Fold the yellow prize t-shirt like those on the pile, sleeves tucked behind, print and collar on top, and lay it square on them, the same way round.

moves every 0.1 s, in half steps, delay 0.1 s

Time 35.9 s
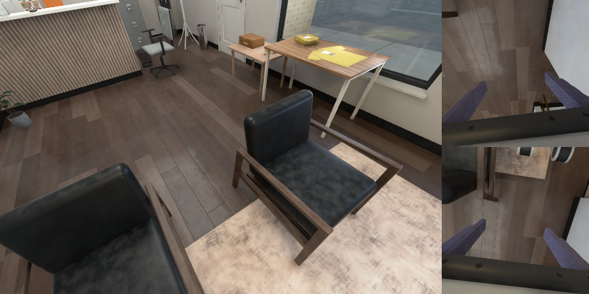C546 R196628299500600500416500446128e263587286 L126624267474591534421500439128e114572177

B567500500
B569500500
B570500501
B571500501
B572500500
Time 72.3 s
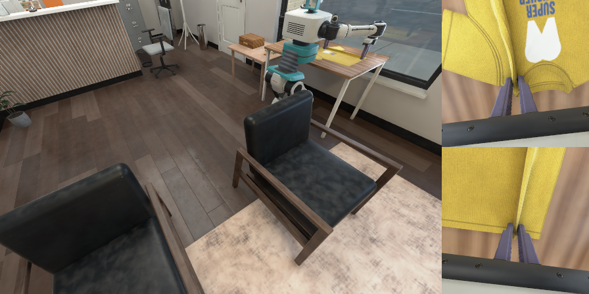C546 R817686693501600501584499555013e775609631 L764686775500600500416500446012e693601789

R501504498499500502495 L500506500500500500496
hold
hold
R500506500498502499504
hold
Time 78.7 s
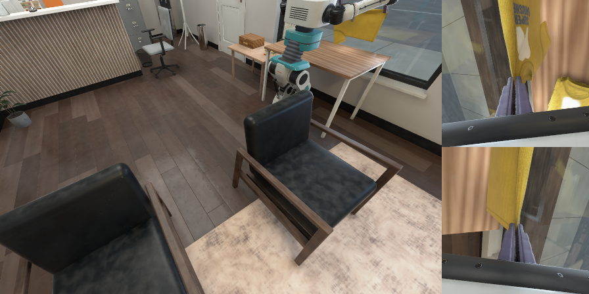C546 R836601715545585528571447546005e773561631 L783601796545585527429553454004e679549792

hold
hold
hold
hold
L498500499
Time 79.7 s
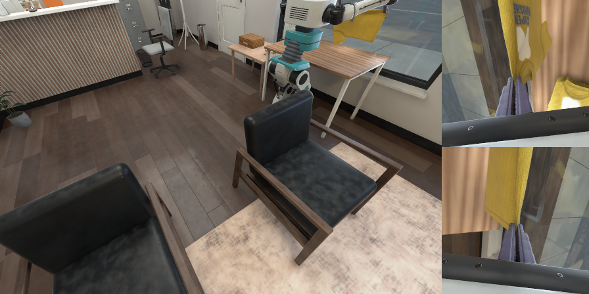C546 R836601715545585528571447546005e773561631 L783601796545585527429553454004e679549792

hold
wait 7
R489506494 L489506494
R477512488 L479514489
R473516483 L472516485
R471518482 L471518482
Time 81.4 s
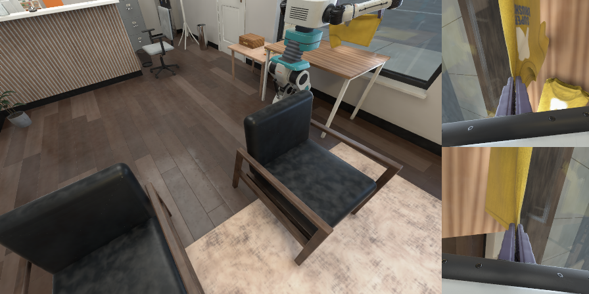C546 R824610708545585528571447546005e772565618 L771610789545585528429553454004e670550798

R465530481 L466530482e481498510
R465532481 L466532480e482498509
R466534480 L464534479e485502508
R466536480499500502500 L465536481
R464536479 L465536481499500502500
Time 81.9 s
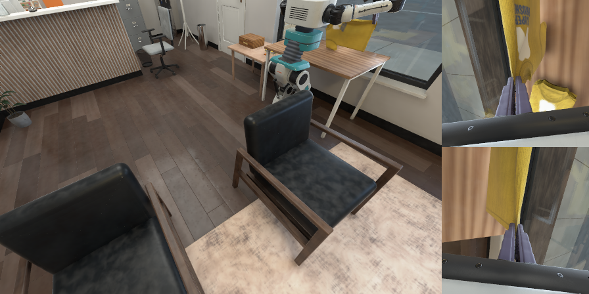C546 R815618703545585528571447546005e771568611 L762618784545585528429553454004e666550800

R464538479498500504500 L464538479
R464540479 L464540479498500504500
R464540479 L463540480
R464540479499500502500 L463542480
R463540480 L464542479499500502500
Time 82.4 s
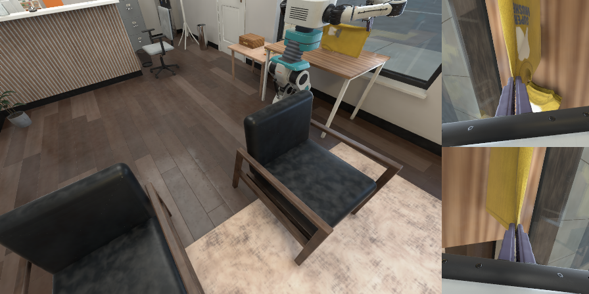C546 R804630696544586527572449547005e769573603 L751630778544586527428551453004e663553804

R466540482499500502500e493506483 L466538480
R480524487 L479524489
R493506496 L493508496
hold
hold
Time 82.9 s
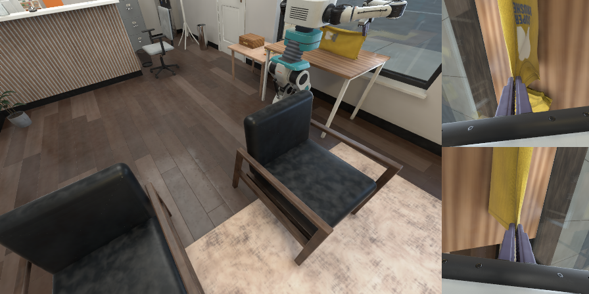C546 R799635694543586526573450547005e768574601 L746636775543586526428550453004e663555804

hold
hold
hold
hold
L500498500
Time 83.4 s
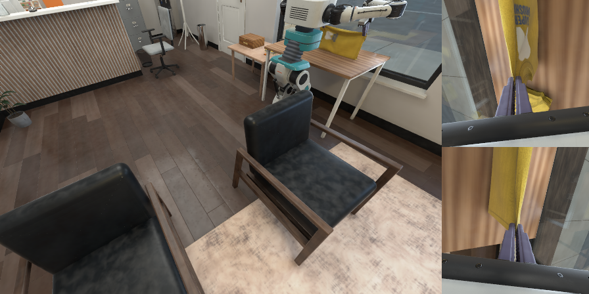C546 R799635694543587526573450547005e768574601 L746635775543586526428550453004e663555804

hold
hold
hold
hold
hold
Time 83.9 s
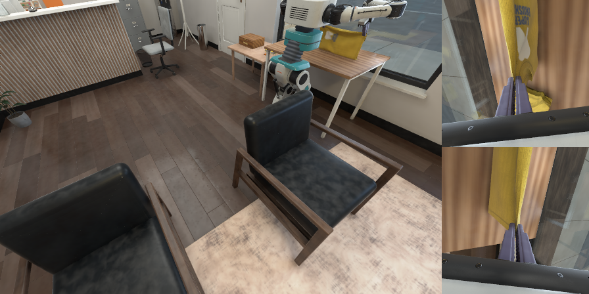C546 R799635694543586526573450547005e768574601 L746635775543586526428550453004e663555804

hold
hold
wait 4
R485518490 L484518492
R469536481499500502500 L468538483499500502500
R464544479 L464544479e504510502
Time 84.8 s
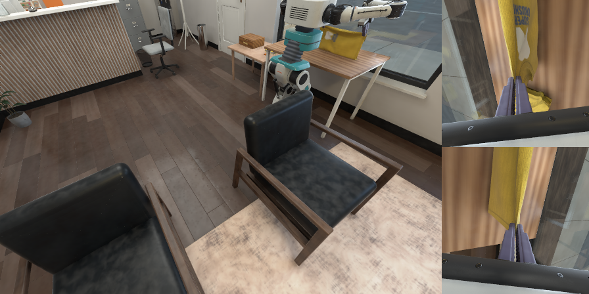C546 R797638692543587526573450547005e767575599 L744638774543586526427550453004e663556805

R464544479499500502500 L464542479499500502500
R462544478499500502500 L464542479498500504500
R462542478498500504500 L461544479
R464542479 L461542479498500504500
R464542479498500504500 L464542479498500504500
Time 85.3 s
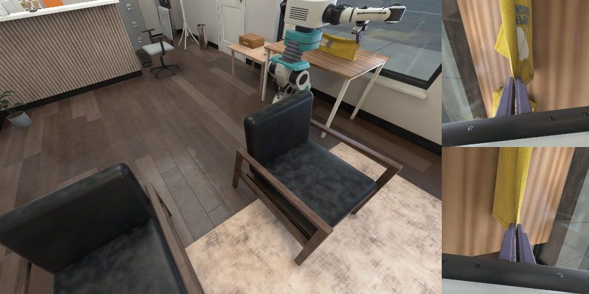C546 R787650686541588525574452548005e765580595 L734650768541588525426548452004e665561806

R464540479496500503500 L466542480498500504500
R464540479495500504500 L466540480498500504500
R466540480 L463540480497500505500e512518499
R467540480498500504500 L465538481e511518501
R466538482497500505500 L467536480498500504500e514524499
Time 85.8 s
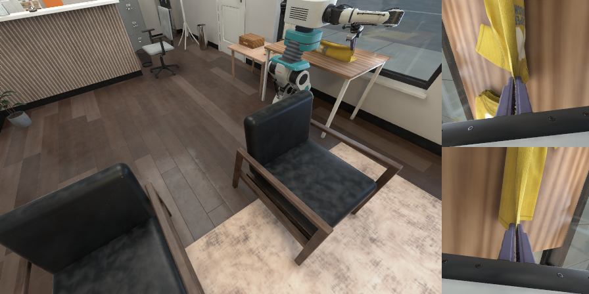C546 R777661681538590523575455549005e764585593 L724661762538590523425544451004e668567806

R466536482497500505500 L466538482497500505500e511526501
R466536482497500505500 L467538480495500504500e509526500
R469536481498500504500 L469536481498500504500
R471534482498500504500 L470534484498500504500
R470532484498500504500 L470532484497500505500
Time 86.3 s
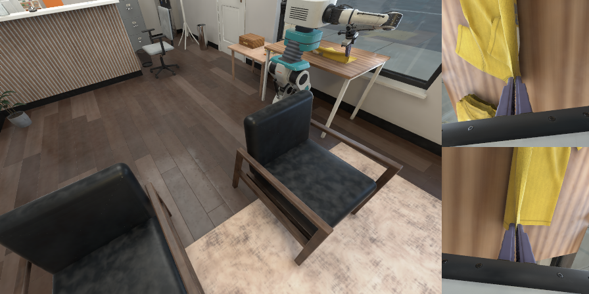C546 R768671676534592521577460550005e763589592 L715671757535591521423541450004e671575806

R472532485497500505500e501506503 L472532485497500505500
R474530484497500505500 L474530484498500504500
R476528485498500504500 L476528485498500504500
R476528485498500504500e499508497 L475526487497500505500e497534501
R477526488498500504500e501510503 L477526488e488542505
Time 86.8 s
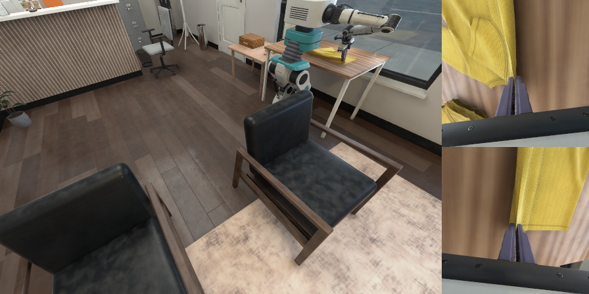C546 R761680671531593519578464551005e762591592 L708679753531593519422536450004e673583805

R481522490498500504500e499512502 L481524490496500503500e490534502
R489512494 L489514494e496516500
R496504498499500502500 Le498504499
hold
hold
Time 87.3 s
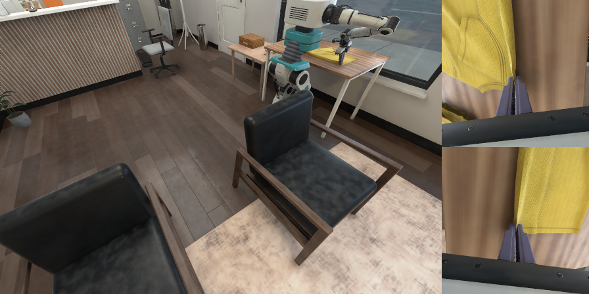C546 R757683670529594518579466551005e762593592 L705683751529594517421534449004e672587806

hold
hold
B498500500
B489500500
B478500500
B472500500
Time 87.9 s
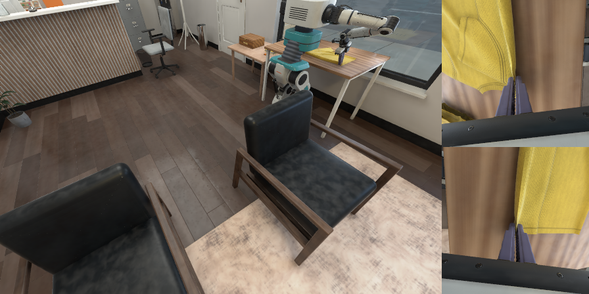C546 R755684668528594518579466551005e761592591 L703684750529594517421534449004e670587805

B478500500
L500500500
hold
hold
hold
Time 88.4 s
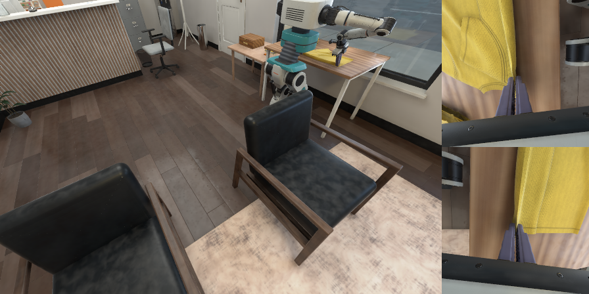C546 R749683664529594518579466551005e754593587 L696683746529594517421534449004e663587801

hold
R500500500
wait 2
R498498499500500500514 L498498499500500500515
R498496499500500500519 L498496499500500500519
R498496499 L498496499
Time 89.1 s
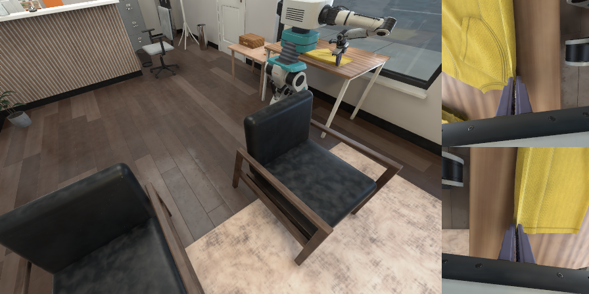C546 R748683664529594518579466551005e754592587 L696683746529594517421534449004e663587801

R496496498500500500530 L496496498500500500531
R496496498 L496496498
R496496498500500500514 L496496498500500500511
R496496498 L496496498
hold
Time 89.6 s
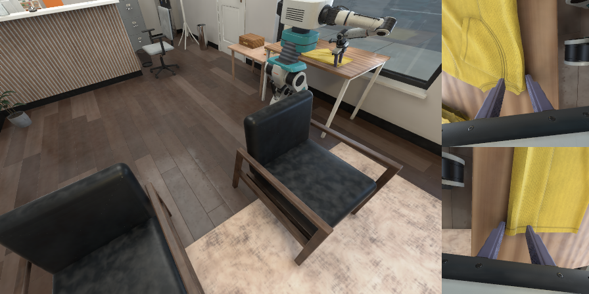C546 R748682664529594518579466551046e753592586 L695682745529594517421534449046e663587801

R499498497 L498498499
hold
R500500500
hold
hold
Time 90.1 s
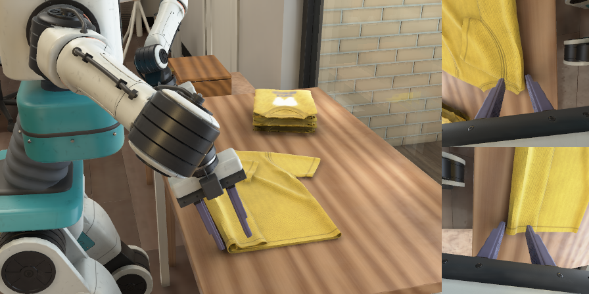C524 R508648475533594508591466524046e489558399 L483648569533594507409534476046e470553632

hold
hold
L502502498
hold
L500500500
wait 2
R502486500499500506500 L502486500499504506500
R506470501498500510500 L506472501500506510500
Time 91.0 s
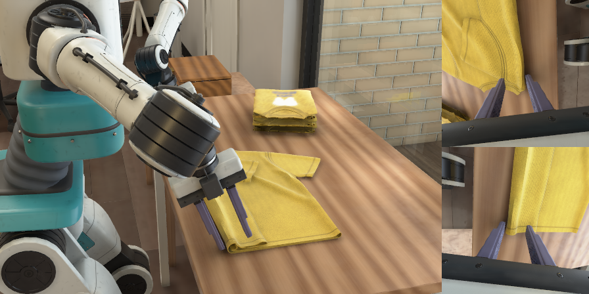C524 R508648475532594508591467524046e489558399 L483648569533594507409533476046e470553632

R508466501496500511500 L508464501500508512500
R506466501496500511500 L506466501498508512500
R506466501498500512500 L506466503498508512500
R508468501498500512500 L508468501500508512500
R517472507496500510500 L523472496500506510500e501464494
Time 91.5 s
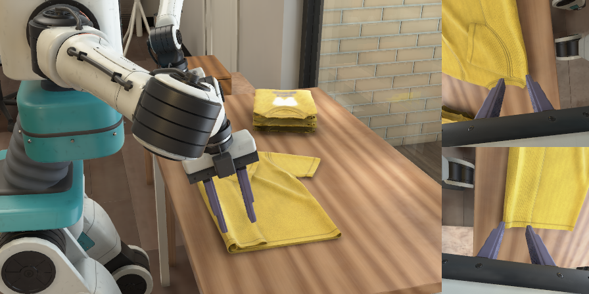C524 R510637476521598506594478525046e490552399 L485637570521598504404522484046e466540635

R529476511497500508500 L542478491499506508500e506470489
R538476513499500508500 L555476489499506508500e511474482
R546472516499500508500 L563472486498506510500
R552468517498500510500 L572466484498506510500
R556466518496500510500 L578466483498506510500
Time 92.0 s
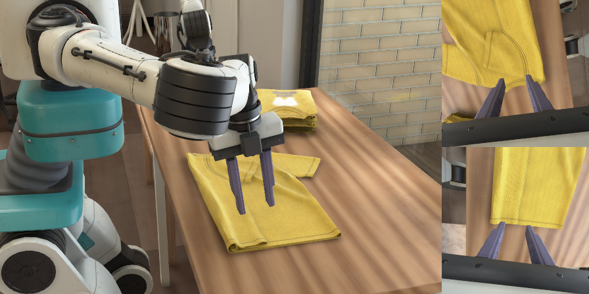C524 R521630479512599503596487525046e497548405 L501630566513599502401513489046e470533630

R555466520498500510500e532478536 L578466483498508510500e517496485
R554466519498500510500 L578466483500508510500e528492464
R552466519498500510500 L574468484500508510500
R548470516496500510500 L568470483499508508500
R542474513497500508500 L559476488499506506500
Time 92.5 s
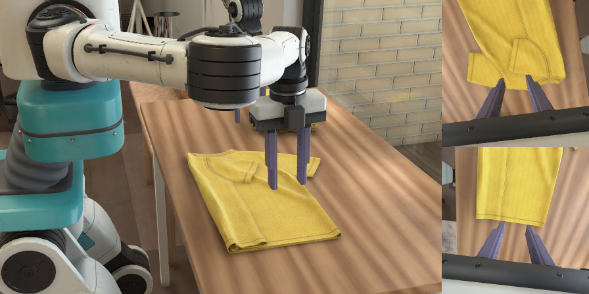C524 R534621484503600501597497525046e503544413 L520621562503600500400503496046e476532622

R533480512499500504500 L548480492501504504500
R519488505500500502500 L527488495500502502500
L509496497
hold
hold
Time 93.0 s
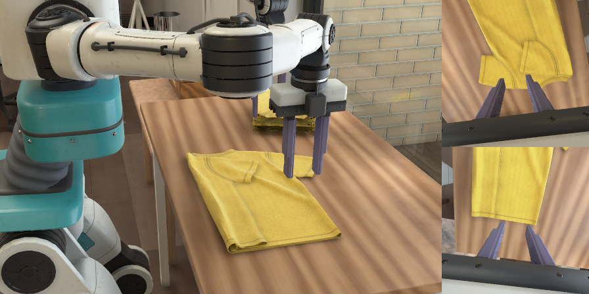C524 R540618486500600500597500525046e507542419 L528618560500600500400500498046e480533616

hold
hold
R506512501 L510512500500504500500
R512524502 L520524499500508500497
R518534501 L526532500500510500500
R520536501500500500497 L531536499500512500500
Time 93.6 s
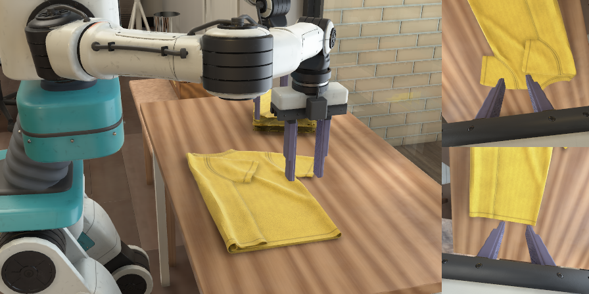C524 R542621486500600500597500525046e508544420 L531621560500600500400500502046e482536614

R522540502500502500497 L535540500500514500500
R524544502 L538544500500516498500
R526546502 L540546501500516498500
R528544503500500498500 L541546499500516500496
R526544502 L541546499500516498500
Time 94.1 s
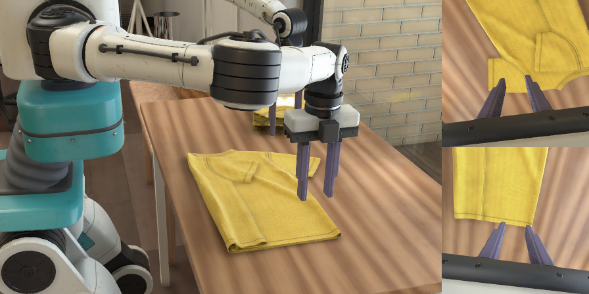C524 R547632487499600500597501525043e510548424 L540632560500600500401500515043e486544608

R524544502 L539544499500514498500
R522542502 L536540500500514498500
R522538502 L535536500500514498500
R520532501 L528532501500510498500
R514526500 L522526500500508498500
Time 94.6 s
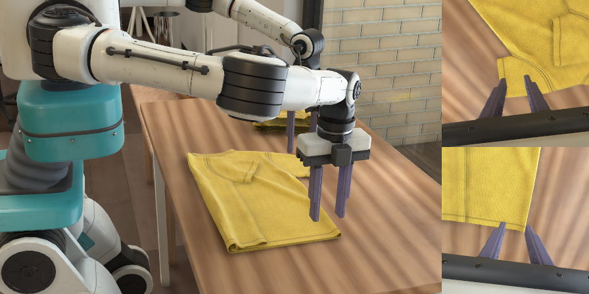C524 R554644487500600500597500525043e513555430 L551644560499600500405500530039e490555597

R508514501 L514516500
hold
L500500500
hold
hold
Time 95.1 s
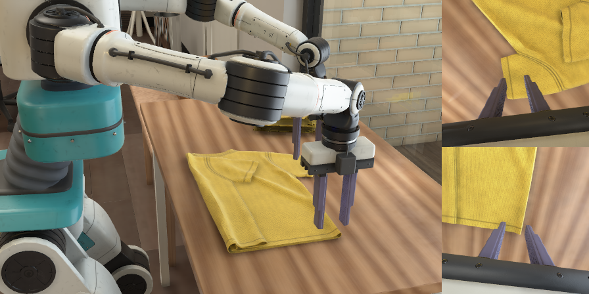C524 R556647488500600500597500525043e513556430 L553647560500600500405500532039e490557595

R500504500 L500504500
R500510500 L500510500
R500514500 L500514500
R500516500 L498516500
R498516500 L498516500
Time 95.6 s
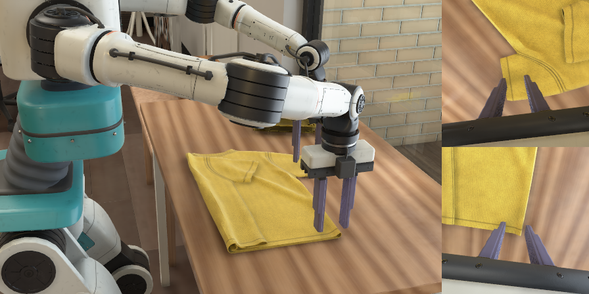C524 R556650488500600500597500525043e513557431 L553650560500600500405500532039e490558594

R498516500 L500514500
R500514500 L500514502
R500512500500502500494e501500504 L498512502500500500494
R498506500e502496502
R496504499500500500489 L496506501500500502490
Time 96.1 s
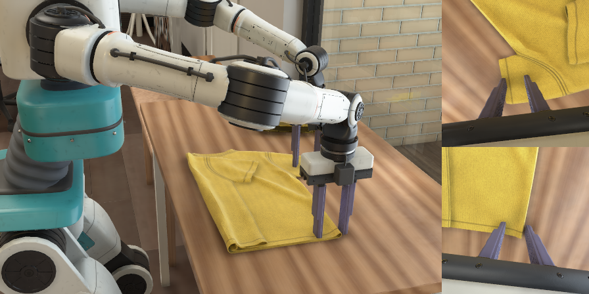C524 R556652487500600500597500524043e513558432 L553652560501600500405501532039e490560594

R496504499
R496504497500500500495 L493506503500500500490
R494504497 L493506503500500500496
R494504499500500500496 L495506503502500502492
L496506501
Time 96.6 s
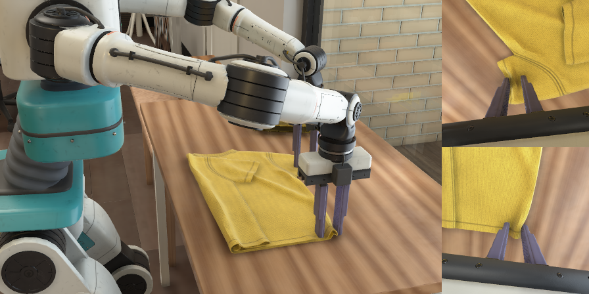C524 R554652487500600500597500524023e513558431 L552652561500600500405500532021e490560595

R496506497500500500495 L494506501500500500496
R494504497
R494504497500500500496 L493506503500500500495
R494506497
R494504497500500500496 L495506503500502502497
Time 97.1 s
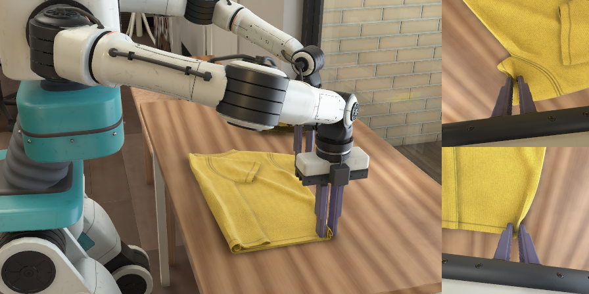C524 R554652487500600500597500524014e513558430 L551652561501600500405501532012e489559596

L493506503
R494506499500500502497 L493506503502500502497
hold
R494504499 L496506501500500500500
R492504499 L493506503
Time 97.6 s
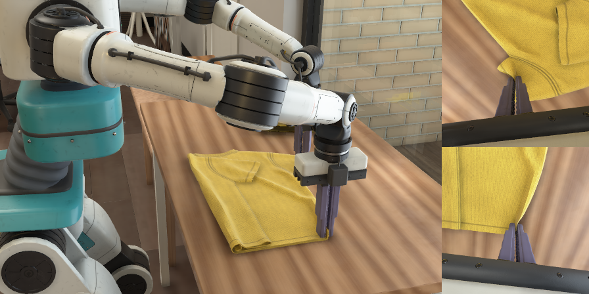C524 R553652487500600500597500524004e512558429 L550652561501600500406501533005e489559597

L493506503
R494504497 L493506503
R494504497
hold
R496506499500500500500 L496506501
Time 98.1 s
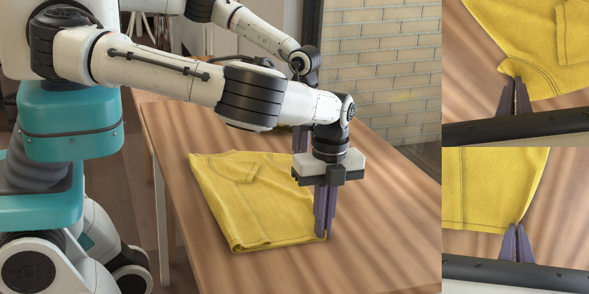C524 R552652486500600500597500524004e512558429 L549652561501600500406501533005e489559599

hold
hold
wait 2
R498500498500500498500 L496496501502496500500
R498496498501500494500 L494484501504492499500
R496492499501500492500 L496474499507492497500
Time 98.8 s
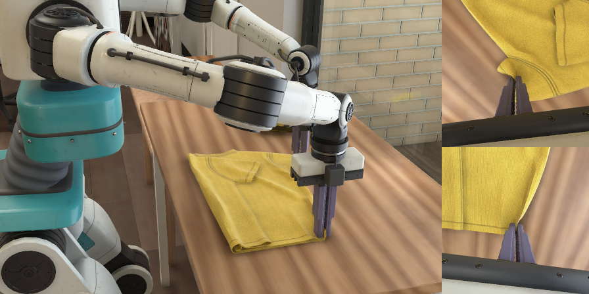C524 R551652487501600500597499524004e512557428 L549652562501600500405501532005e489558599

R496490499503500492500 L494470497507490497500
R498488500503500492500 L490470496505488495500
R498488500501500492500 L486470498505488495500e498464512
R496486499502500490500 L482468497507486495500
R494488497502500490500 L481468495507482493500
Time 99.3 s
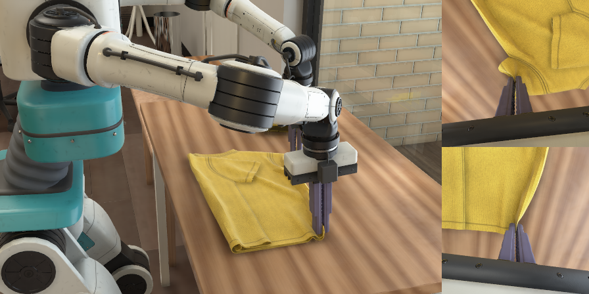C524 R550649486510600502597490524004e509555423 L546643561505600507402504521005e489548602

R492488497502500490500 L475470492505482493500
R492486499502500490500 L471472493505480493500
R490486498504500490500 L467474492505478493500
R490488496504500490500 L465474490506478491500
R489490496502500490500 L461478489506476491500
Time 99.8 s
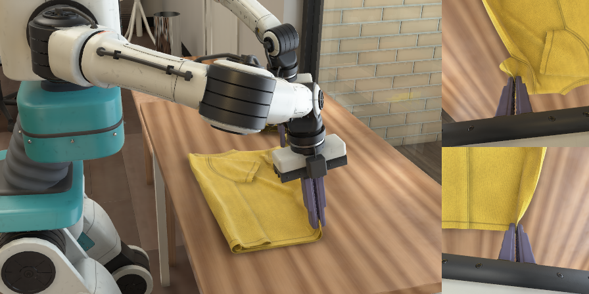C524 R548645485519598505595480524004e506554417 L538635559511598514401511502005e487539604

R488490498502500488500 L459482491506474489500
R488492498502500488500 L455486488506474489500
R487494496502500490500 L456490486504474489500
R487496496502500490500 L455496488502474488500
R487498496502500488500 L455500488502474488500
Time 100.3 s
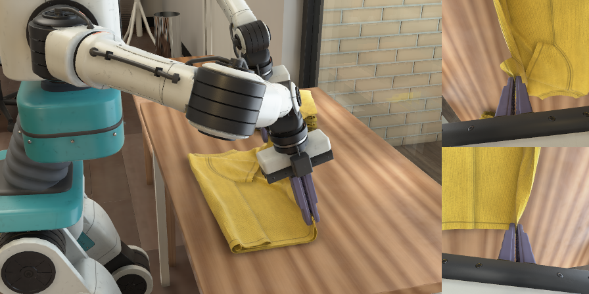C524 R545643485529595507592470523004e503554412 L527631556518596522405523479004e487533602

R489500496504500489500 L455504488502474488500
R489500496504500489500 L457508489502474490500
R488502498502500490500e492498488 L461512489500474490500
R490504498502500490500 L463516490500476490500
R492504499502500488500 L465520492500478490500
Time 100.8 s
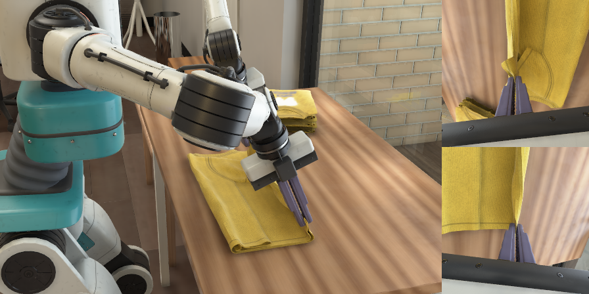C524 R542643484539592509589460522004e500555409 L516633553522594527414532460004e488533599

R490506496502500490500 L469524491498480489500
R492508497502500490500 L473526491497482491500e508512479
R494508499502500490500 L477526494497482491500
R494510499504500490500 L483528495497484491500
R496510499504500490500 L485530495497486493500
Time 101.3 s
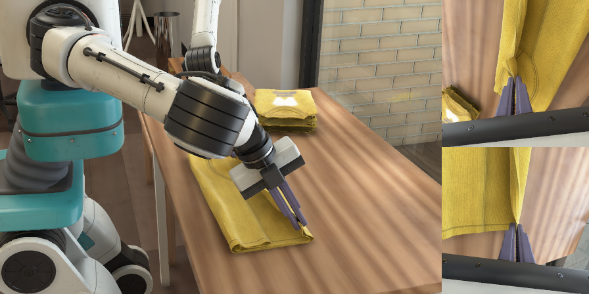C524 R540645483548587511584451521004e497558407 L508640551526592531428540443004e490538592

R498510500501500492500 L488528498497488493500
R498508500501500492500 L492526499497490493500
R498508500501500492500 L496524499497492493500
R498508500501500492500 L498524500497494495500
L498514500498496498500
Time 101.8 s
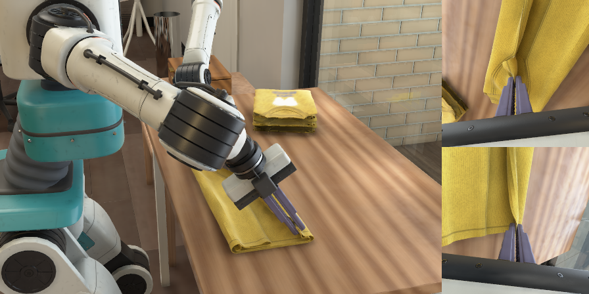C524 R539647483555583512580444520004e496561406 L505647550529591531437542435004e491543590

R500502500
hold
hold
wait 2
R496500499498500510514 L498498498495500503514
R492498497499500518523 L495498493493500507522
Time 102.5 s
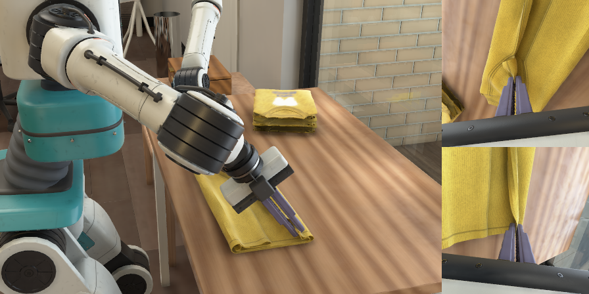C524 R539648483555583512580444520004e496561406 L505648550528591530438542434004e491544591

R490498498497500520500 L493496491490500509500
R489498496495500519531 L491496490490500509531
R490498498495500519500 L491498492490500509500
R488498498497500520510 L491498492490500509508
R488498498496500522500 L493498493490500509500
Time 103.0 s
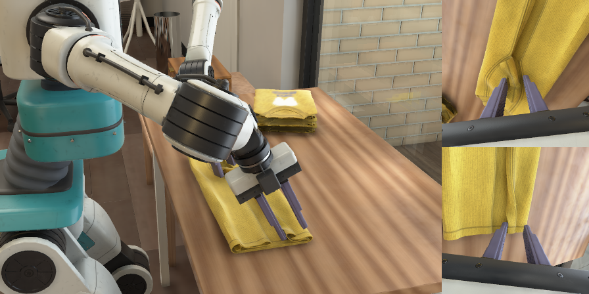C524 R536647482541591510588458522035e498557407 L503647548522595523435532431035e490543596

R489500496494500521508 L491498490490500510508
R488500498495500519500 L491500490490500510500
R488500498495500519500 L491502490490500509500
R488500498495500519500 L493502493490500509500
R488500498497500520500 L493500493490500509500
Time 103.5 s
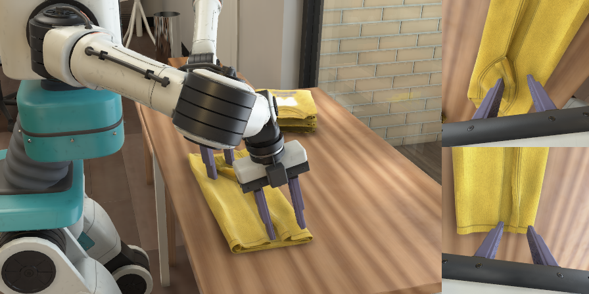C524 R533647481520598505595479523052e501554411 L501647545513598513433519428052e488544602

Re509488510
R498500500499500504503 L498500498500500502503
L500500500500500500500
hold
L500500500
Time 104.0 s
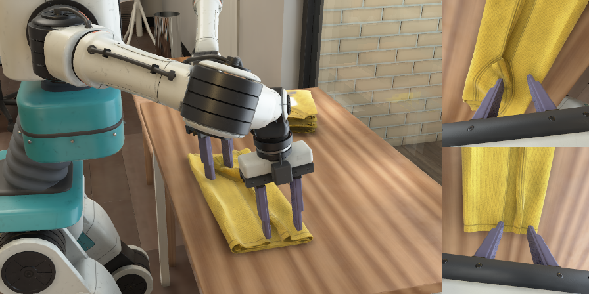C524 R531647481513599504596486524055e502553412 L500647544510599510432514428052e488545604

hold
hold
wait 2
R500502498496500510500 L500500500492500509500
R500504498494500521500 L500500500483500515500
R500502500493498527500 L500500500479500519500
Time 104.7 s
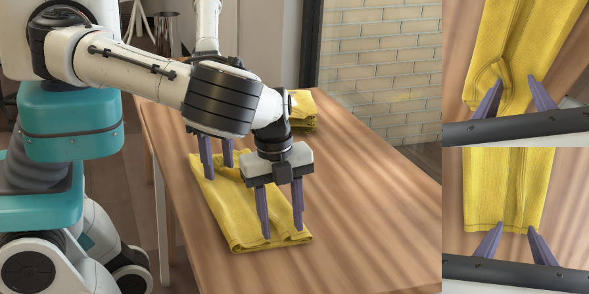C524 R531647481510599503597489524055e503553413 L500647544507599508432511427055e487545605

R496502499493500527500 L496500497479500519500
R494500499493500527500 L495498495481500519500
R492496499494500525500 L491494490481500519500
R488494498494500521500 L490494488483500515500e488514520
R484494497495500517500 L486496485486500512500e494508509
